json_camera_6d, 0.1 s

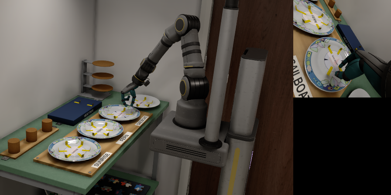R -87 35 1873, 6 94 34, -100 6 2, 6, tips 12 26 104, 13 53 105, 5 37 62. Base. Camera 731, 8 -94 -34
{"arm": {"position": [-0.087, 0.035, 1.873], "rotation": [0.000, 0.336, -0.942, -0.998, 0.058, 0.021], "gripper": 0.006, "thumb": [0.012, 0.026, 0.104], "index": [0.013, 0.053, 0.105], "middle": [0.005, 0.037, 0.062]}, "base": [0.000, 0.000, 0.000]}

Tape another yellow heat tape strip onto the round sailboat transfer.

{"arm": {"position": [-0.160, 0.018, 1.886], "rotation": [-0.141, 0.322, -0.936, -0.988, 0.010, 0.153], "gripper": 0.005, "thumb": [0.012, 0.027, 0.104], "index": [0.013, 0.052, 0.105], "middle": [0.005, 0.037, 0.061]}, "base": [0.000, 0.000, 0.000]}
